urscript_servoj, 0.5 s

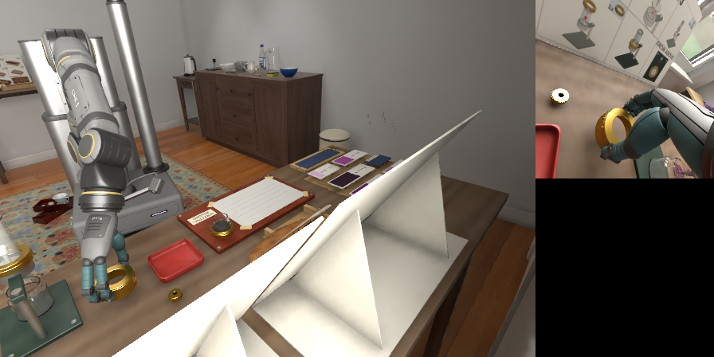R joints -16 15 -11 110 -38 30 65, 531 -5 792, 0 0 -100, 86 -51 0, 52, tips 13 4 105, 18 69 105, 4 69 105. Torso joints 353. Base. Camera 967 54 1144, -78 42 -45, 50 87 -5
servoj([-0.2813, 0.2572, -0.2006, 1.9149, -0.6622, 0.5276, 1.1352])
rq_move(90)
set_thumb([0.013, 0.004, 0.105])
set_index([0.018, 0.069, 0.105])
set_middle([0.004, 0.069, 0.105])
set_torso([0.353])
set_base([0.000, 0.000, 0.0000])

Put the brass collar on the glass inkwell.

servoj([0.0522, 0.1196, 0.0907, 1.9630, 0.1637, 0.4283, -0.2607])
rq_move(136)
set_thumb([0.014, 0.026, 0.103])
set_index([0.018, 0.055, 0.103])
set_middle([0.004, 0.061, 0.103])
set_base([0.000, 0.000, 0.0001])
